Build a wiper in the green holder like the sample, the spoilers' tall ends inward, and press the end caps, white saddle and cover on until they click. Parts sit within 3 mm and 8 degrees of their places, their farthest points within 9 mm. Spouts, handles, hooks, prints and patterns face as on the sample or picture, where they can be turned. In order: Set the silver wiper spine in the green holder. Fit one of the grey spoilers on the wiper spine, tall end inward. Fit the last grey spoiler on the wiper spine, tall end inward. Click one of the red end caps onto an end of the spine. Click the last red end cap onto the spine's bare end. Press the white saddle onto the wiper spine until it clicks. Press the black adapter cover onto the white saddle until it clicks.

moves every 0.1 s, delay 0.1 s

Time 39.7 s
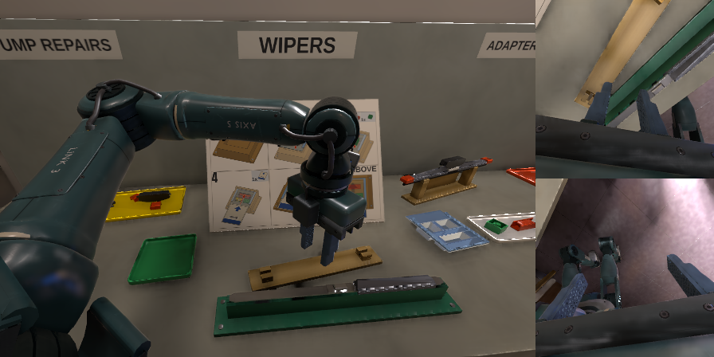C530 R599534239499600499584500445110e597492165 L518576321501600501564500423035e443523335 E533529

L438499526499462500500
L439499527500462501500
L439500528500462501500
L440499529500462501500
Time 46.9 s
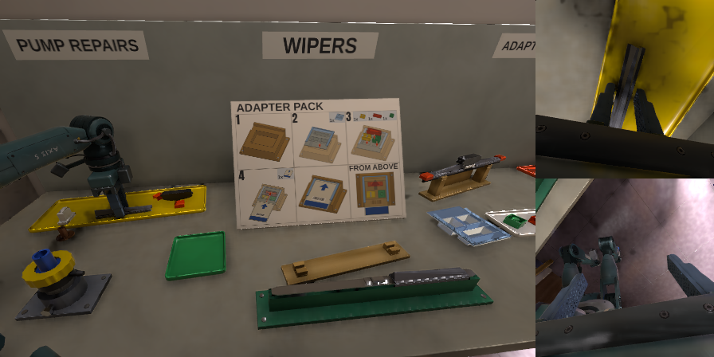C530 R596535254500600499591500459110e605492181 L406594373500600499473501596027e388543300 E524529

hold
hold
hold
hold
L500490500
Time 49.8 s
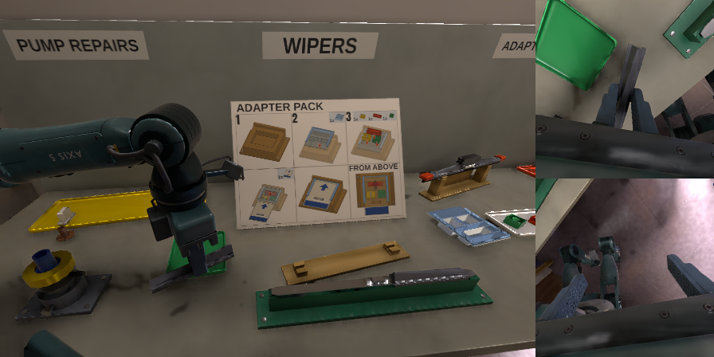C530 R596535254500600499591500459110e605492181 L474577313500600502547501412019e398534311 E524529

L524510479499530500500
L515514486499519499500
L508515493500509499500
L503510498500503500500
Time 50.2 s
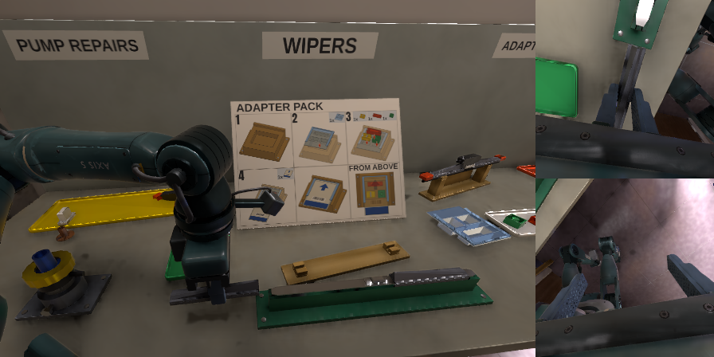C530 R596535254500600499591500459110e605492181 L483581305501600501512501401019e408532318 E524529

L501504500
hold
hold
L500500500500500499500
L502501501500500498500
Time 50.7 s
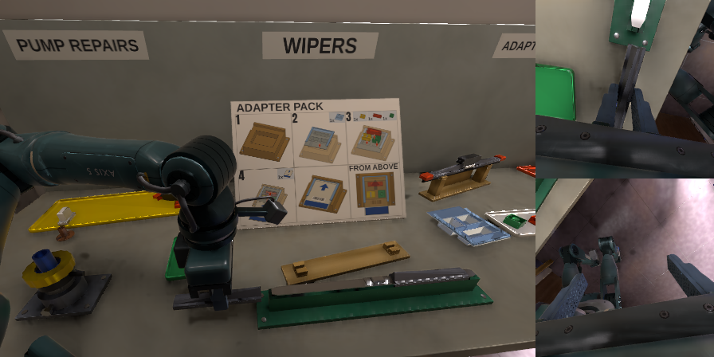C530 R596535254500600499591500459110e605492181 L483583305500600501510501401019e409533319 E524529

L503503502501500496500
L504504503501499495500
L505504503501499494500
L505504502500500495500
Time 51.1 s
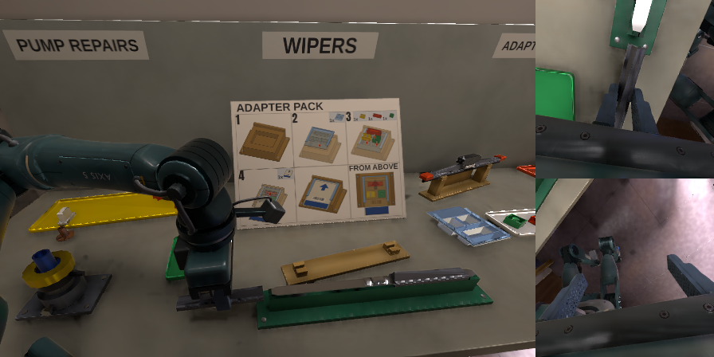C530 R596535254500600499591500459110e605492181 L484584306505600502511501401019e407535318 E524529

L505504502500500495500
L504504502500500496500
L503504501
L503504501500500499500
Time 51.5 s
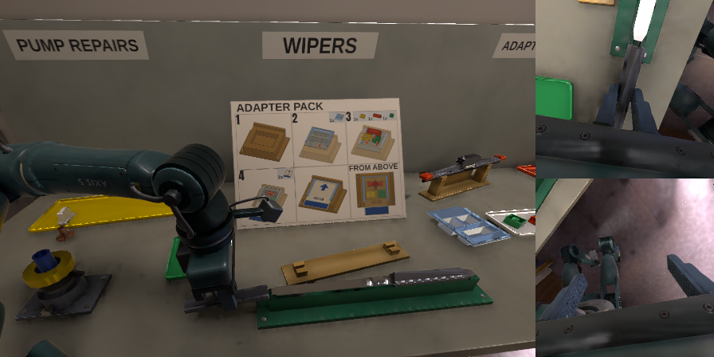C530 R596535254500600499591500459110e605492181 L486586307512599502511500401019e405536317 E524529

L504502500
L505500500500500501500
L505498500500500503500
L504497501500500505500
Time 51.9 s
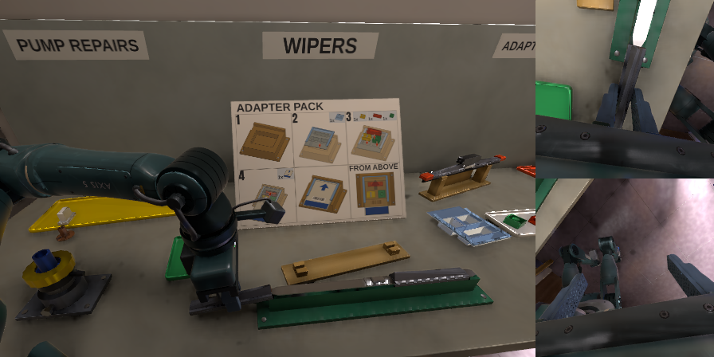C530 R596535254500600499591500459110e605492181 L488587307513599502511501401019e407537318 E524529

L503496501500500505500
L503496501499500505500
hold
L501499500500500501500
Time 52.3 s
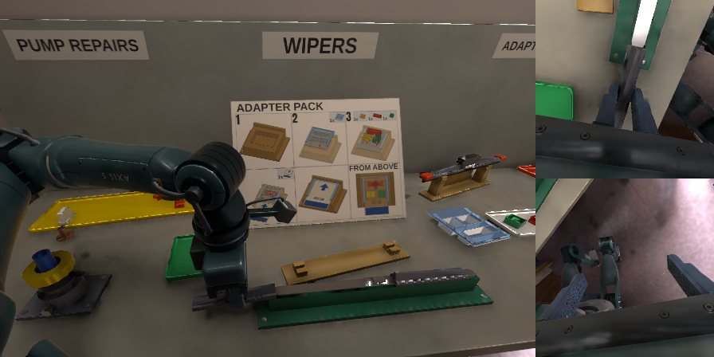C530 R596535254500600499591500459110e605492181 L489585307506600501511501401019e412535321 E524529

hold
hold
L509500501
L518500502500500501500
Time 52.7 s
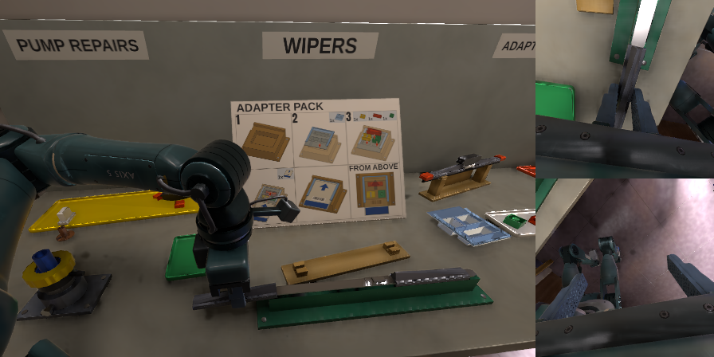C530 R596535254500600499591500459110e605492181 L489585307504600501511501401019e413534322 E524529

L527499503
L532499504
L535499504500500499500e535493511
L536500505
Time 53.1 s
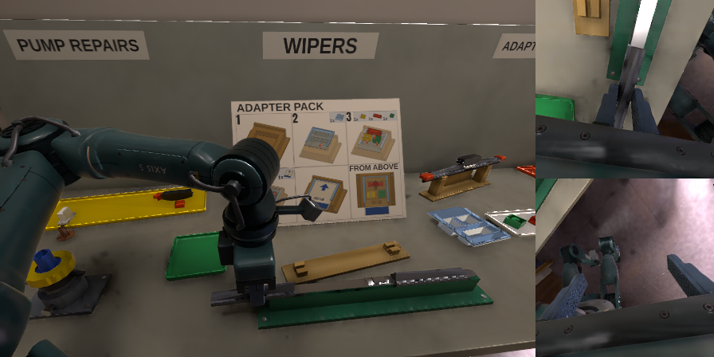C530 R596534254500600499591500459110e605492181 L498585308502600501511501401020e424533326 E524529

L536500505500499500500
L536500505
L536499505500500500500
L535499505
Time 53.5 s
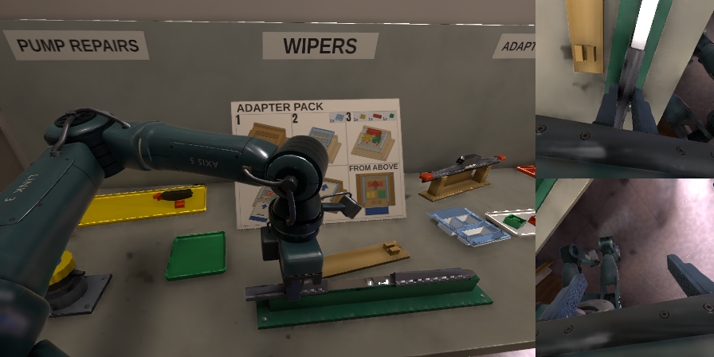C530 R596535254500600499591500459110e605492181 L512585310501600501511501401019e439531330 E524529

L531499504
L524499503
L515499502
hold
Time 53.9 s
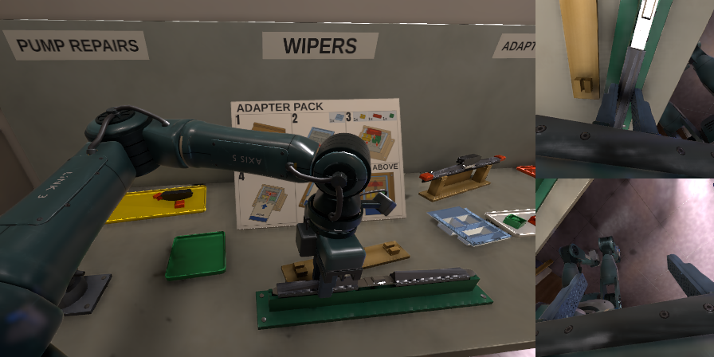C530 R596535254500600499591500459110e605492181 L523585311501600500511500401019e450531331 E524529

hold
L501500501
L501500501500500500516
L500499501
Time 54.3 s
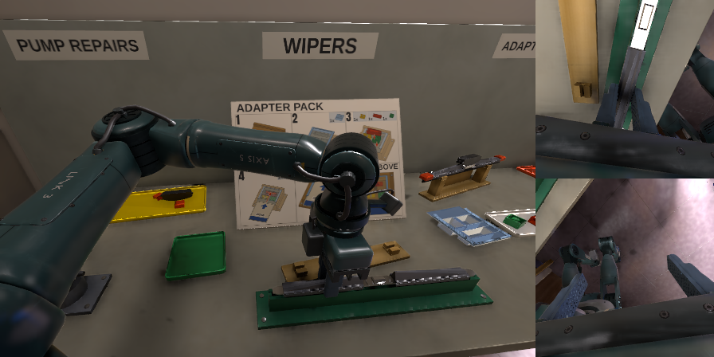C530 R596535254500600499591500459110e605492181 L525585311501600501511500401019e452531331 E524529

L499499500
hold
hold
hold
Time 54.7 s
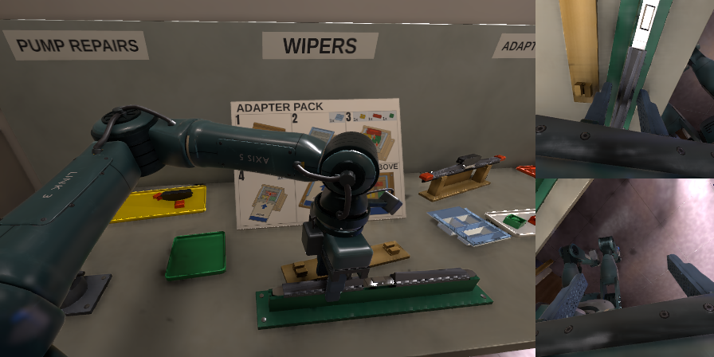C530 R596535254500600499591500459110e605492181 L525584311501600501511500401035e451530331 E524529

L499492501500499500500
L497484502500497500500
L489482507500490499500
L479485514500481500500
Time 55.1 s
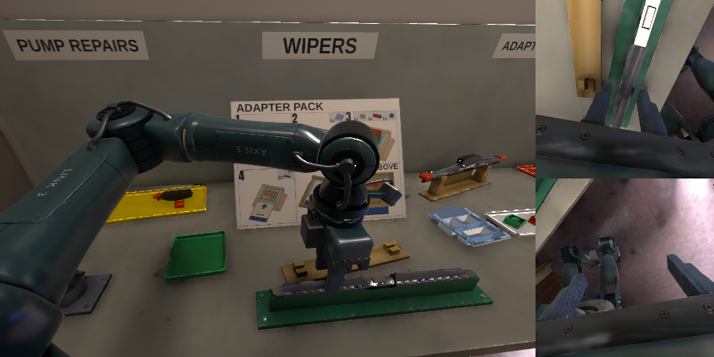C530 R596535254500600499591500459110e605492181 L524580312501600501514501401035e451529330 E524529

L468490522500470500500e464494496
L461493528500462500500e457495493
L457497530499459500500
L456498531499458500500
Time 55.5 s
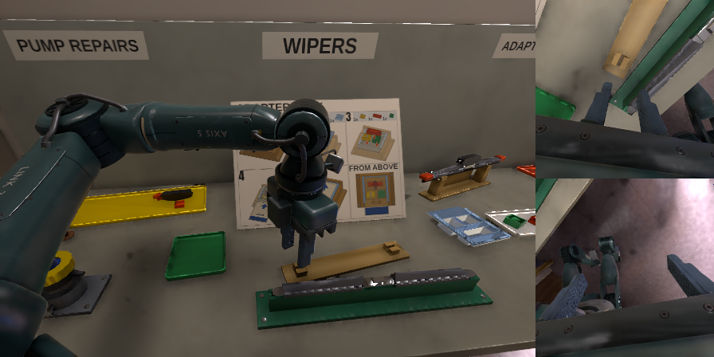C530 R596535254500600499591500459110e605492181 L510576321501600501556500417035e437526329 E524529

L456499531500458500500
L456499532500458501500
L456498531500458501500
L456499531500458500500
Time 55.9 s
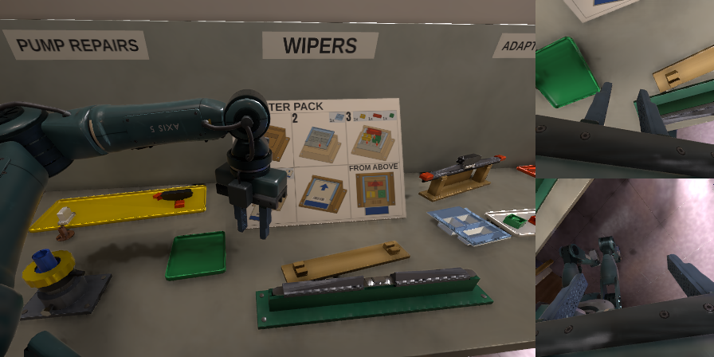C530 R596534254500600499591500459110e605492181 L492575334501600500593500464035e419529324 E524529

L456499531500457500500e470503483
L456498532500457500500
L456498531500458500500
L456499531500458500500
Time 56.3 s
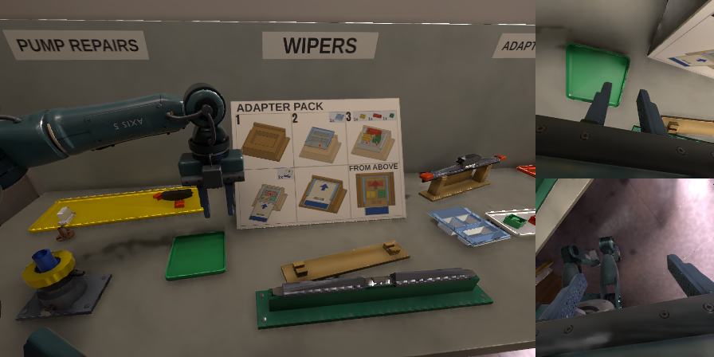C530 R596535254500600499591500459110e605492181 L473575347501600501597499525035e406531317 E524529

L456499531500458501500
L456498531500458501500
L456498531500458500500
L456499532500458500500
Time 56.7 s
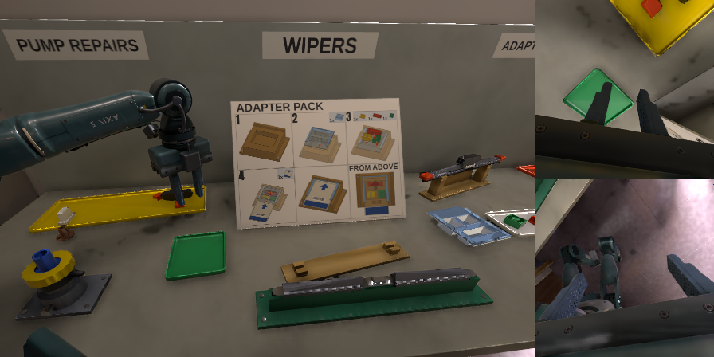C530 R596535254500600499591500459110e605492181 L455574360500600500565500576035e399533312 E524529

L456499532500458500500e496499496
L457499531500458500500
L460498528500461500500
L465499524500466501500
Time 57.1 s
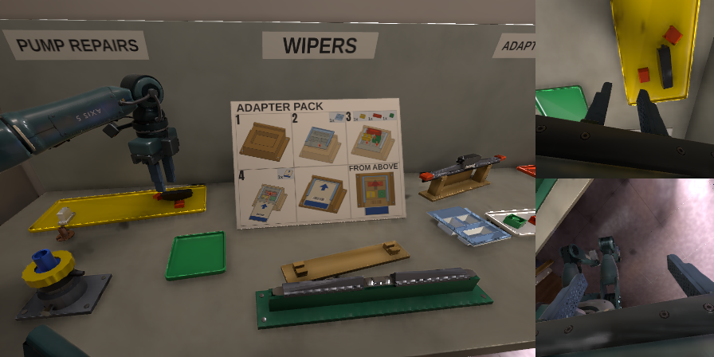C530 R596535254500600499591500459110e605492181 L437573373501600500510500600035e397534310 E524529

L474499519500475501500
L484499512501484500500
L493500506501493500500
L497500502
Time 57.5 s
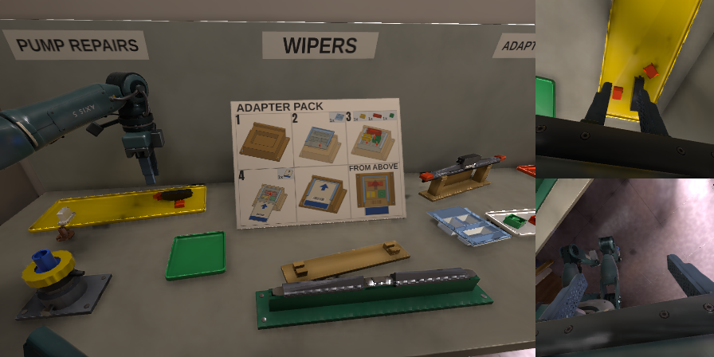C530 R596535254500600499591500459110e605492181 L427573380501600500477500597035e399534311 E524529

L500500500500500501500
hold
hold
hold
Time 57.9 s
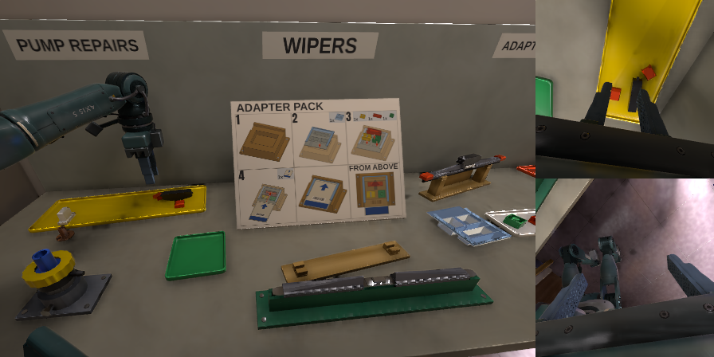C530 R596535254500600499591500459110e605492181 L427573380500600501477500597035e399534311 E524529

hold
B502497500
B505491500
B510483500
B514477499
B515475499
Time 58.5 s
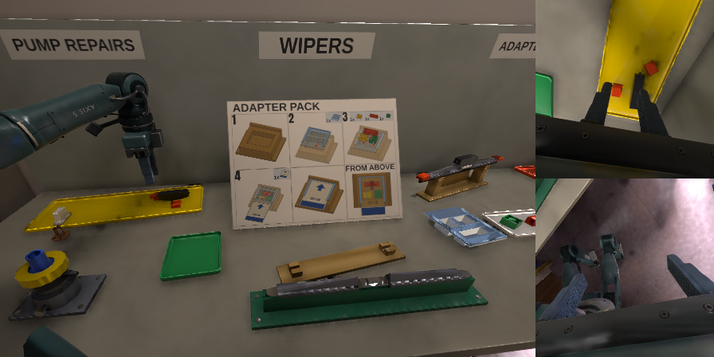C530 R596534254500600499591500459110e605492181 L427573380500600501477500597035e399534311 E524529

B512480500
B506489500
hold
hold
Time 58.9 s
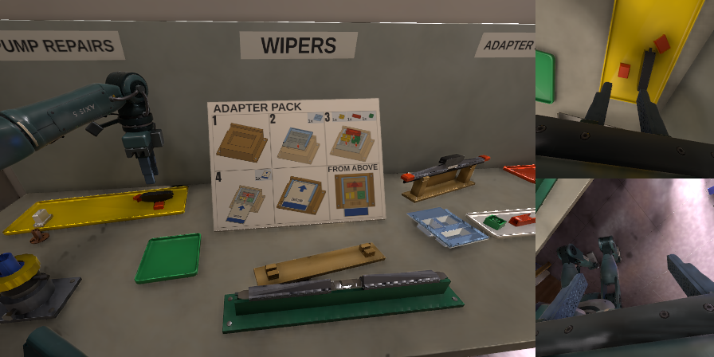C530 R595535254499600499591500459110e605492181 L427573380500600501477499597035e398534311 E524529

hold
hold
hold
L500510500
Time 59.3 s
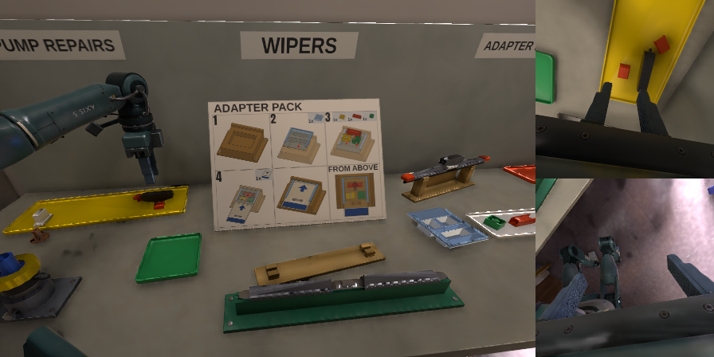C530 R596535254500600499591500459110e605492181 L427573380500600501477499597035e399534311 E524529

L499521500
L499527500499500500500
L499525500
L500515500
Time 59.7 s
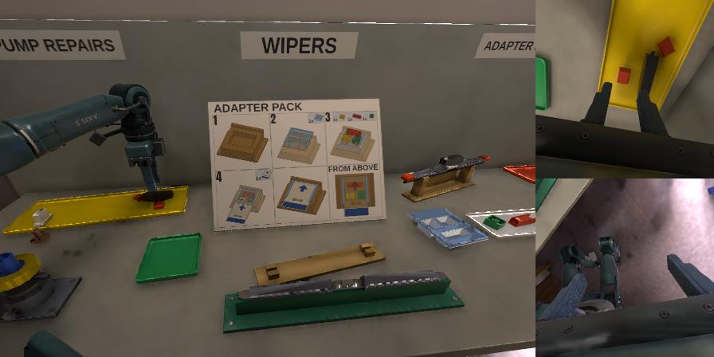C530 R596535254500600499591500459110e605492181 L427580380500600500477500597035e398536311 E524529

hold
hold
L500510500500499500496
L500521499501498499500
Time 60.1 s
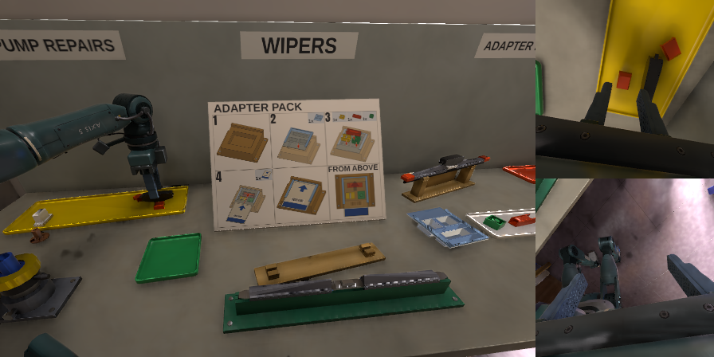C530 R596535254500600499591500459110e605492181 L427584380500600500477500597035e398537311 E524529

L499526499501498499500
L499522499501498500500
L500514499
hold
